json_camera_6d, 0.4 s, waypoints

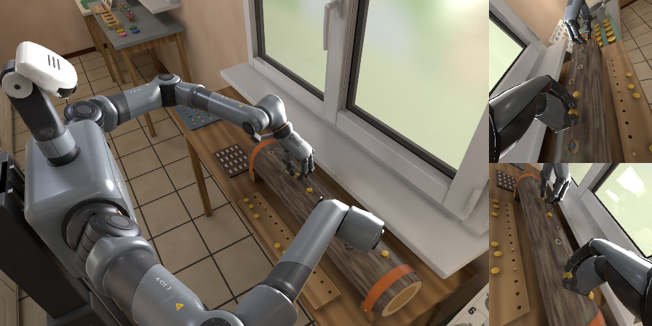R 269 197 872, 12 72 68, 33 -68 66, 11, tips 17 31 124, 25 59 125, 6 59 125, -13 40 62. L 162 33 1065, 6 75 66, -84 -31 44, 11, tips 17 -33 124, 25 -60 124, 6 -60 125, -13 -40 62. Base. Camera 1802, -10 -74 -67
{"right": {"position": [0.269, 0.197, 0.872], "rotation": [-0.935, -0.148, 0.322, 0.333, -0.677, 0.656], "gripper": 0.011, "thumb": [0.017, 0.031, 0.124], "index": [0.025, 0.059, 0.125], "middle": [0.006, 0.059, 0.125], "ring": [-0.013, 0.040, 0.062]}, "left": {"position": [0.162, 0.033, 1.065], "rotation": [-0.534, 0.585, -0.611, -0.843, -0.314, 0.436], "gripper": 0.011, "thumb": [0.017, -0.033, 0.124], "index": [0.025, -0.060, 0.124], "middle": [0.006, -0.060, 0.125], "ring": [-0.013, -0.040, 0.062]}, "base": [0.000, 0.000, 0.000]}

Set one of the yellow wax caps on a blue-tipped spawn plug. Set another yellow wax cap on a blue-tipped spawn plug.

{"right": {"position": [0.300, 0.197, 0.885], "rotation": [-0.927, -0.147, 0.345, 0.348, -0.681, 0.645], "gripper": 0.000, "thumb": [0.017, 0.036, 0.123], "index": [0.025, 0.058, 0.124], "middle": [0.006, 0.057, 0.124], "ring": [-0.013, 0.040, 0.063]}, "left": {"position": [0.194, 0.029, 1.084], "rotation": [-0.603, 0.546, -0.581, -0.796, -0.365, 0.483], "gripper": 0.000, "thumb": [0.017, -0.038, 0.123], "index": [0.025, -0.058, 0.124], "middle": [0.006, -0.056, 0.124], "ring": [-0.013, -0.040, 0.063]}, "base": [0.000, 0.000, 0.000]}
